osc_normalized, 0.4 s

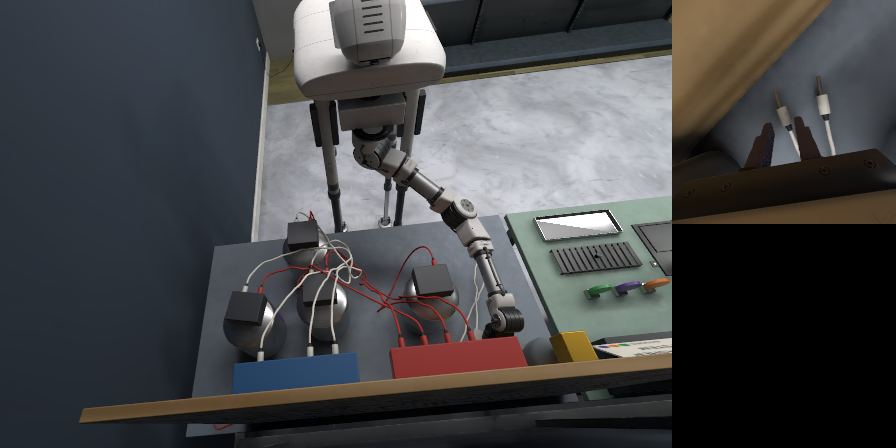R 892 249 781, 34 -22 -91, -55 -83 -1, 29. Base. Camera 1027 -117 1910, -54 -3 -84, 8 99 -9

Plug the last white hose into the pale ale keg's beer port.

[-0.006, 0.000, -0.002, 0.000, 0.000, 0.014, 0.47, 0.000, 0.000, 0.000]
